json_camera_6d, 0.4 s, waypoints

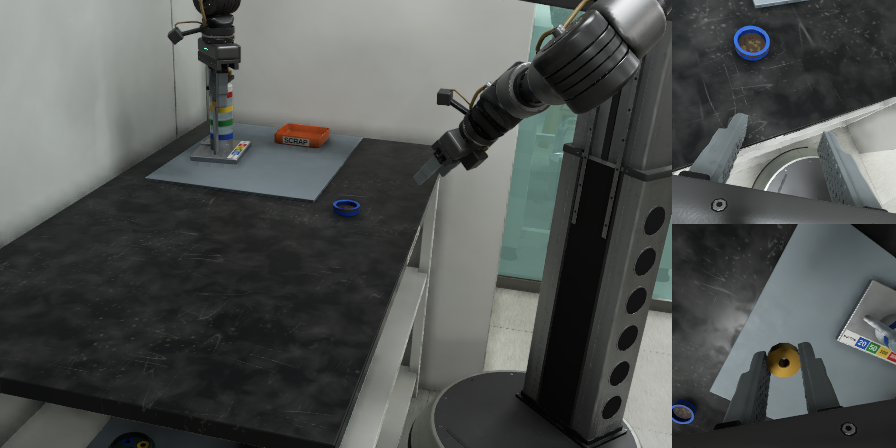R -246 -260 1549, -5 92 39, -49 -36 79, 26. L 182 -96 1391, -49 50 71, 70 -26 67, 62. Base. Camera 1348, 4 -92 -39
{"right": {"position": [-0.246, -0.260, 1.549], "rotation": [-0.870, 0.156, -0.467, -0.490, -0.364, 0.792], "gripper": 0.026}, "left": {"position": [0.182, -0.096, 1.391], "rotation": [-0.521, -0.824, 0.222, 0.696, -0.260, 0.669], "gripper": 0.062}, "base": [0.000, 0.000, 0.000]}

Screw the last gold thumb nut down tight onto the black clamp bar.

{"right": {"position": [-0.258, -0.334, 1.589], "rotation": [-0.238, 0.371, -0.898, -0.970, -0.131, 0.203], "gripper": 0.019}, "left": {"position": [0.182, -0.096, 1.391], "rotation": [-0.520, -0.825, 0.222, 0.696, -0.259, 0.669], "gripper": 0.062}, "base": [0.000, 0.000, 0.000]}
